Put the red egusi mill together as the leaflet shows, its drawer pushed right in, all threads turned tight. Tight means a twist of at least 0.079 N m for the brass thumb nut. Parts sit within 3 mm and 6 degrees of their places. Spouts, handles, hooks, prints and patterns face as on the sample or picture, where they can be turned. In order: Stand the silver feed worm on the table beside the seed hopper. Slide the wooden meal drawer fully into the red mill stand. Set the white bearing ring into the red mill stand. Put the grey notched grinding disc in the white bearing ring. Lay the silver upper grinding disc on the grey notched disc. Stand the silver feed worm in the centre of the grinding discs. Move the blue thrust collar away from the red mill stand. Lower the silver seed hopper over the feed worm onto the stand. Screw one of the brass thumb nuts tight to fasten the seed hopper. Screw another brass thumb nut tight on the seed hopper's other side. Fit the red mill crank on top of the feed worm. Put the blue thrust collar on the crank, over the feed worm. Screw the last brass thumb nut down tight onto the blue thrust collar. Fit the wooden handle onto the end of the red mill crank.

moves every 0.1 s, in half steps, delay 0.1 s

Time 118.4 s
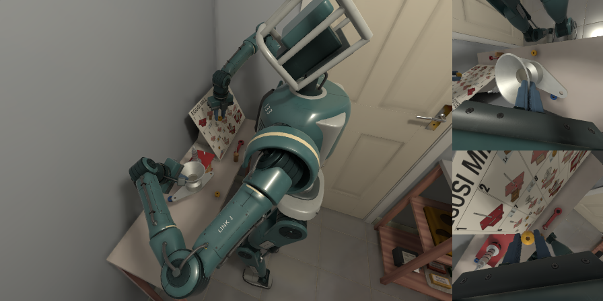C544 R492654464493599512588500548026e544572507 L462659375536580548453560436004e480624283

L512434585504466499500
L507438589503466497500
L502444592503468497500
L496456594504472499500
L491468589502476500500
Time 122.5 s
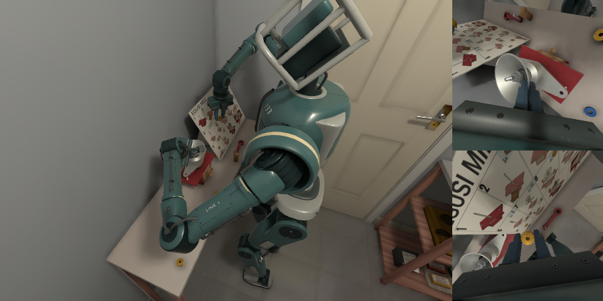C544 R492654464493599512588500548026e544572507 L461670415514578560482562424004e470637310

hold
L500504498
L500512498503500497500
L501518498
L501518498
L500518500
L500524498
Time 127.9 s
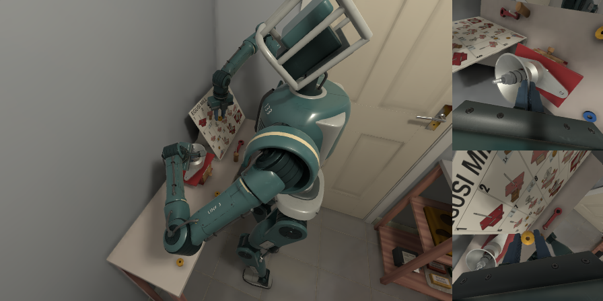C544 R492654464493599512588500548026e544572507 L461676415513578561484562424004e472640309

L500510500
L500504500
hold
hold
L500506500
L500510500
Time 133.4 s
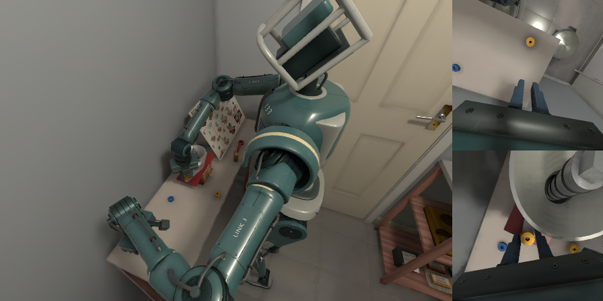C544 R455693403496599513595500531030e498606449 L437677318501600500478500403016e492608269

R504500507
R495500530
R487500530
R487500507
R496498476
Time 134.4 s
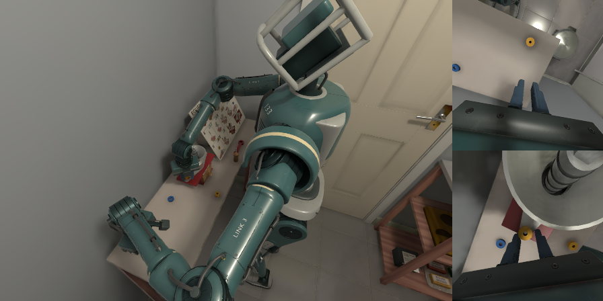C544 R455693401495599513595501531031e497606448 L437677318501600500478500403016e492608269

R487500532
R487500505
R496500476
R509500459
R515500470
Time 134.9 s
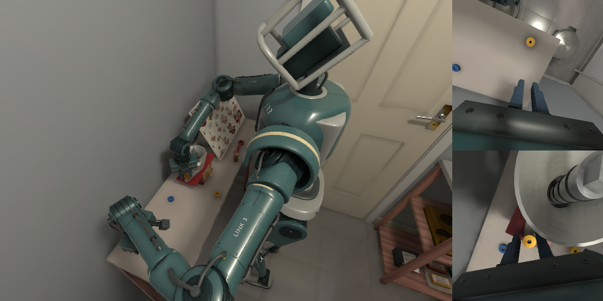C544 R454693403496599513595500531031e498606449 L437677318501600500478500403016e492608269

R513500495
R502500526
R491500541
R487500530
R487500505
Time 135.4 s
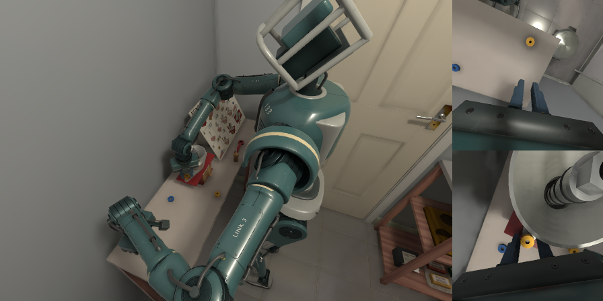C544 R454693406495599513595501531030e498606451 L437677318501600500478501403016e492608269

R496500476
R509500461
R515500470
R515498494
R504500524e500488518
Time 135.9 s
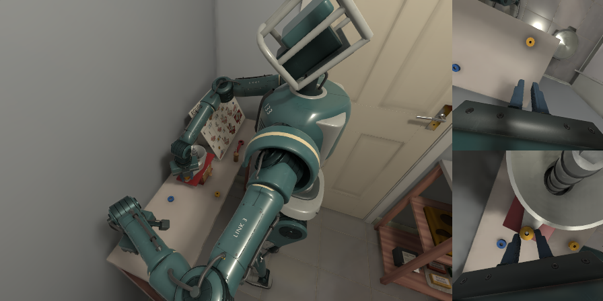C544 R455693401496599513595500531030e498607448 L437677318501600500478501403016e492608269

R491500541
R487500530
R487500505
R498500476
R509500461
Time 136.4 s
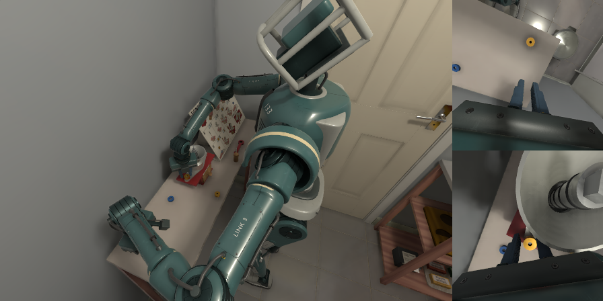C544 R453693405496599513595500531031e498606451 L437677318501600500478500403016e492608269

R515500470
R514500497
R504500524
R491500541
R487500532
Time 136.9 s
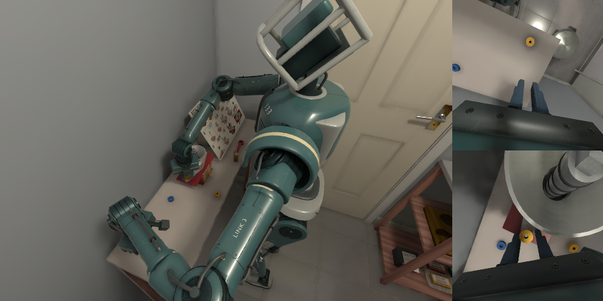C544 R455693403495599513595501531031e498606449 L437677318501600500478501403016e492608269

R487498505
R496498476
R509500461e497498470
R514500472
R514500497
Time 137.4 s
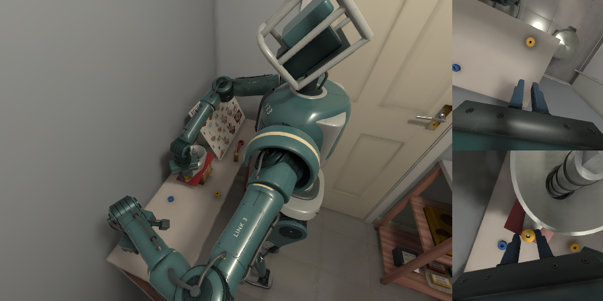C544 R455693401496599513595500531030e498606448 L437677318501600500478500403016e492608269

R504500524
R491500539
R487500530
R487500505
R496500476
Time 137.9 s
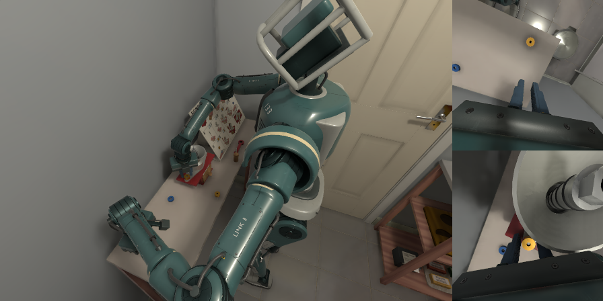C544 R453693406495599513595500531030e498606452 L437677318501600500478500403016e492608269

R511500460
R515500470
R515500494
R504500524
R491500541e502490524
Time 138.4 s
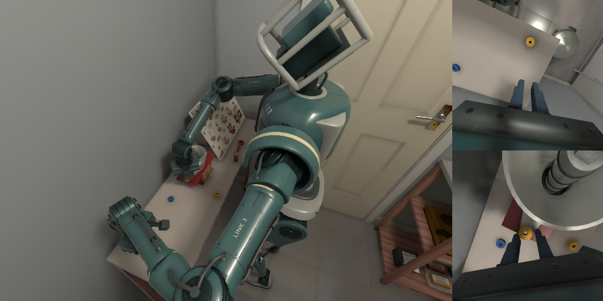C544 R455693401495599513595501531031e498606448 L437677318501600500478501403016e492608269

R487500530
R487500505
R496500476
R509500461
R515500470
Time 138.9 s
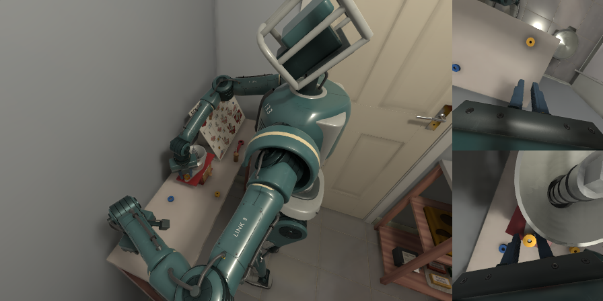C544 R454693403496599513595500531030e498606449 L437677318501600500478500403016e492608269

R513498495
R504500524
R491500541
R487500532
R486500510
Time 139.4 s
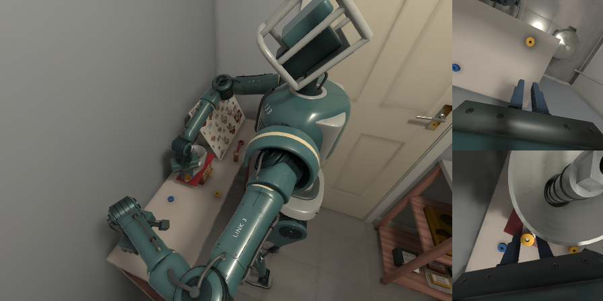C544 R454693405495599513595501531030e498606451 L437677318501600500478501403016e492608269

R497500478
R509500461
R515500468e498494482
R516500490
R504500524
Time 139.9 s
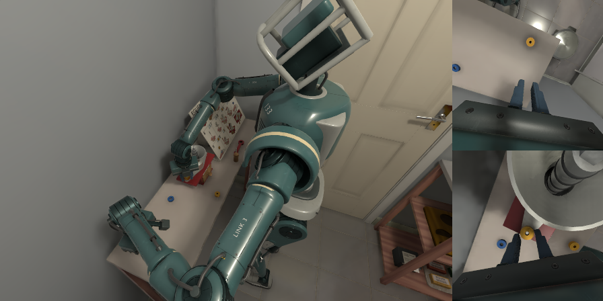C544 R455693401496599513595500531030e497606447 L437677318501600500478500403016e492608269

R491500541
R493500524
R499500496
R501500487
hold
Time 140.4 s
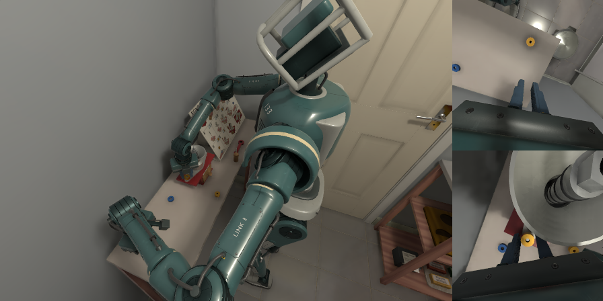C544 R454693404495599513595500531030e498606450 L437677318501600500478500403016e492608269

hold
R500500500500500500489
R500500500
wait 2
R500500500500502500500
R500500500500516500490
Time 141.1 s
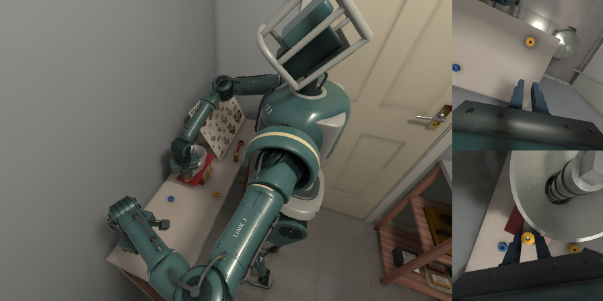C544 R454693403495599513595500531026e498606450 L437677318501600500478500403016e492608269

R502500500500530500500
R500500500500538500500
R500500502500540500500e498500490
R500500500500540500500
R500500500500536500500
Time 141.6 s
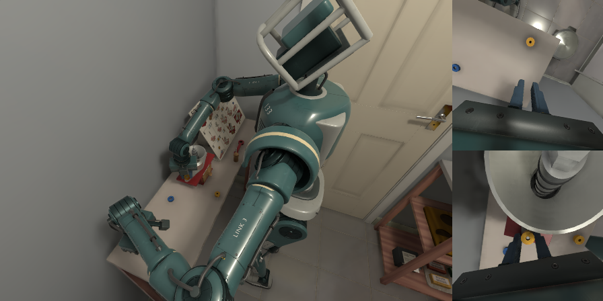C544 R454693403499599514600500506027e497606448 L437677318501600500478500403016e492608269

R500500500500522500500
R500500500
hold
hold
R500500500500502500513
hold
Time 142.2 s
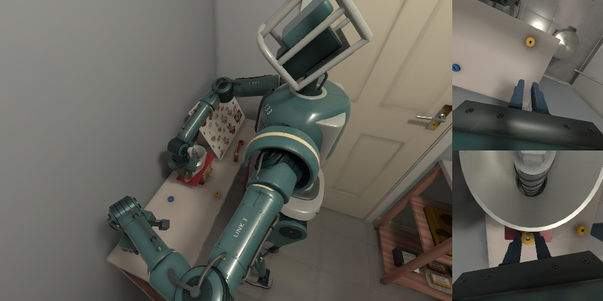C544 R455693403501599514600500490026e497607448 L437677318501600500478500403016e492608269

hold
hold
R502492500500498500500
R504476499500496500500
R513470495498488500500
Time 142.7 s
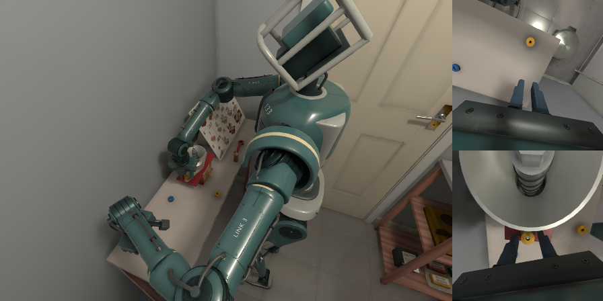C544 R455692403502599514599500490039e497607448 L437677318501600500478500403016e492608269

R528478487496476501500
R536490485494468499512
R537496485494464499500
R538502487496462499500e501490512
R536504485496462499500e503490512
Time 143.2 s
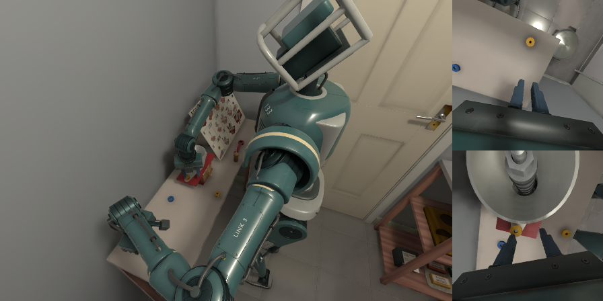C544 R462687400498599510599500513051e498602453 L437677318501600500478500403016e492608269

R534504488493462498500e501496512
R532506488493464498500 Le500504500
R532508488495462497500 L500500500
R530504487495462497500
R534510486495462495500
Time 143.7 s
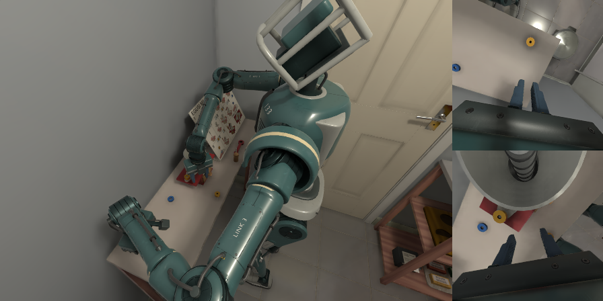C544 R471688397497600504588501547051e498600456 L437677318501600500478500403016e492608269

R532508488495464495500
R532510488495464497500
R534512488497462497500
R536516487497462495500
R536518487497464495500
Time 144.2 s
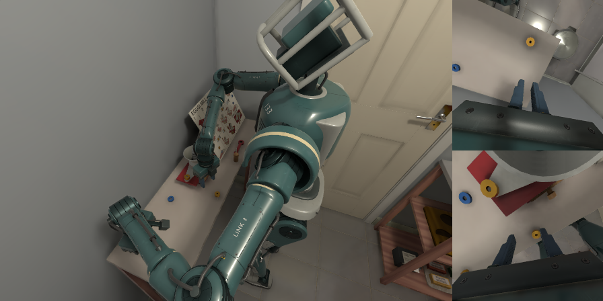C544 R480691393500600499566501576051e499603457 L437677318501600500478500403016e492608269

R534522488497466495500
R530526489497472497500
R521524493500482498500
R512516497500488498500e498502492
R506510499e499500494
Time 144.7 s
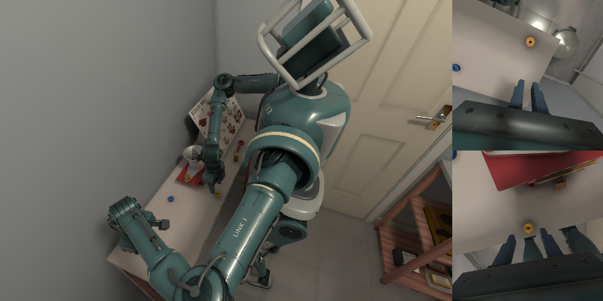C544 R489697390504600498542500591051e499607456 L437677318501600500478500403016e492608269

hold
hold
hold
hold
hold
R502514500500498498500
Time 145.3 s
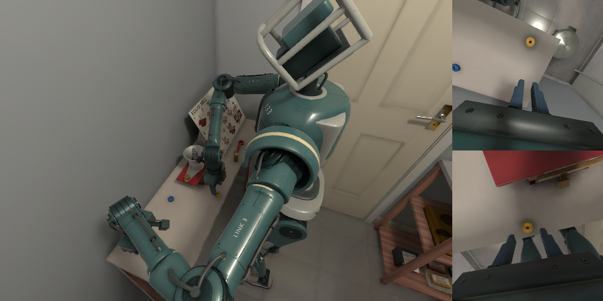C544 R489699390505600498540500592051e499607455 L437677318501600500478500403016e492608269

R502530500499496496500
R502538500
R500540500
R500534500500500498500
R500522500
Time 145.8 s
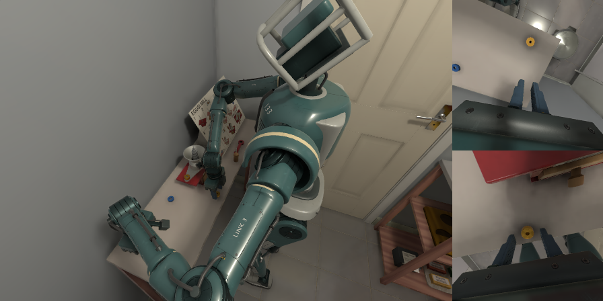C544 R490708390507600497538500592051e499614454 L437677318501600500478500403016e492608269

R500510500
hold
hold
R500500500498500500472
hold
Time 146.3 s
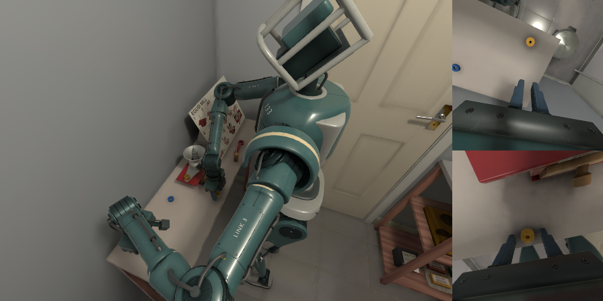C544 R490709390507600497538500592049e500615453 L437677318501600500478500403016e492608269

R500500500500500500500
hold
hold
hold
R500500500500500500495
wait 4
R507484504500494500500
R514468509500488500500
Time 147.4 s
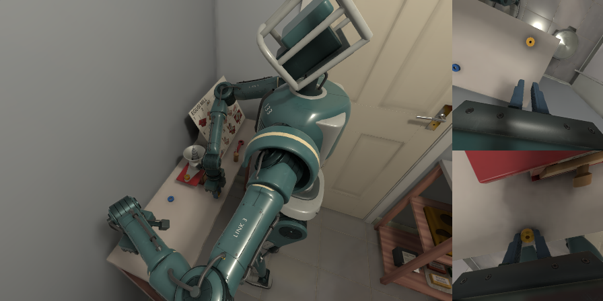C544 R490709390507600497538500592026e500615454 L437677318501600500478500403016e492608269

R520454516500480500500e496458519
R524448523500470500500
R523448527500466500500
R522450530500464500500
R516454533502464500500
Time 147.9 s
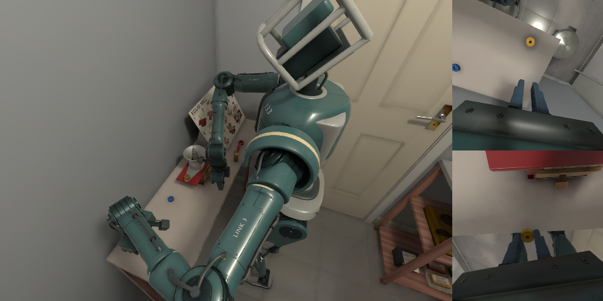C544 R495697395507600498517501599026e499605460 L437677318501600500478500403016e492608269

R511458536502462500500
R505462538500462500500
R501466537500464500500
R497468540500464498500e513466528
R493472541500464500500
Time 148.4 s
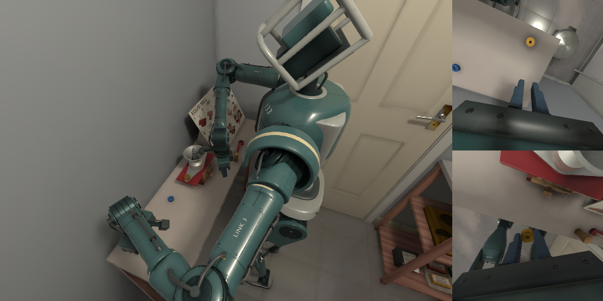C544 R498686404507600501481500598026e502595469 L437677318501600500478500403016e492608269

R489476540500464500500
R485476541502462500500
R483478541502462500500
R481482542500462500500
R479486542500462500500
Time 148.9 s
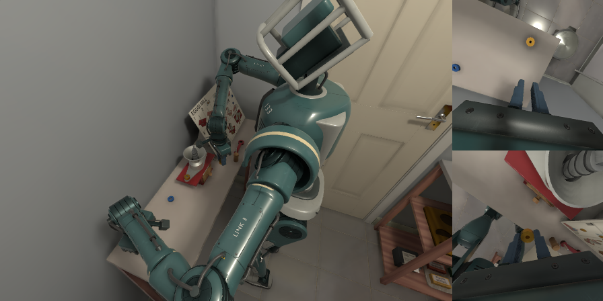C544 R495679416506600504448500586026e506588477 L437677318501600500478500403016e492608269

R477488541500464500500
R473488541500464500500
R471490542502462500500
R469496542502462500500
R467498543500464500500e515494519
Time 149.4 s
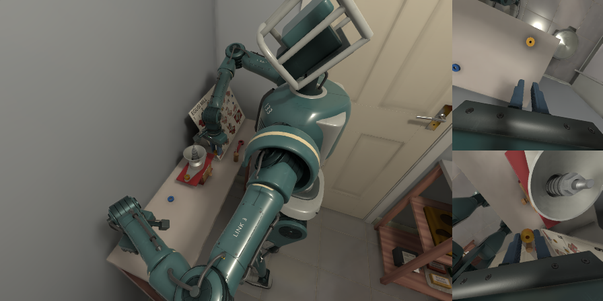C544 R488676427505600506422500562026e511586485 L437677318501600500478500403016e492608269

R463502544500464500500e512500516
R459506545500462502500e509506512
R457516545500464500500e507510511
R457526545500466500500
R465534535500474500500
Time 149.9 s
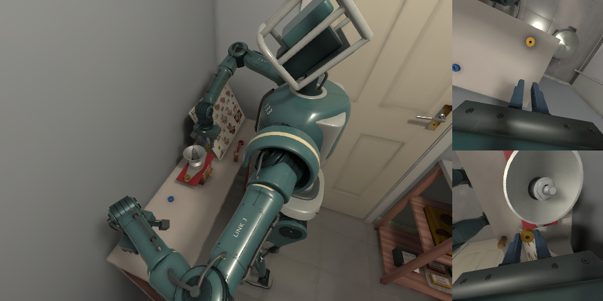C544 R477677439502600507405500532026e514587489 L437677318501600500478500403016e492608269

R477534522500484502500
R488526511
R495514505
hold
R500500500
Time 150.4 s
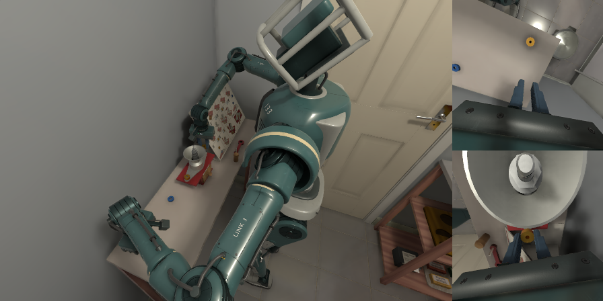C544 R472685445501600508402499519026e514592489 L437677318501600500478500403016e492608269

R500500498
hold
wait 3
R500506502500500498500
R500514502
R500518500
